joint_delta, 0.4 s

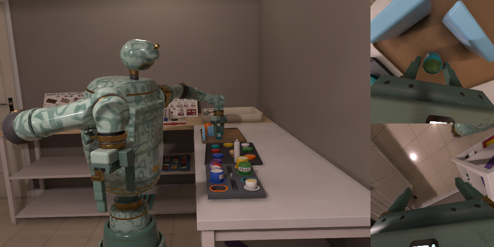R joints 97 98 -78 102 136 -125 48, 341 -563 193, 1 0 -100, -1 100 0, 110. L joints 79 97 -99 54 133 -83 -48, 224 774 38, -1 0 -100, 41 91 -1, 56. Torso joints 310. Base. Camera 751 -1143 490, -36 91 -19, 93 36 -4

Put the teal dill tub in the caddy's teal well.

L500503501505496504498451
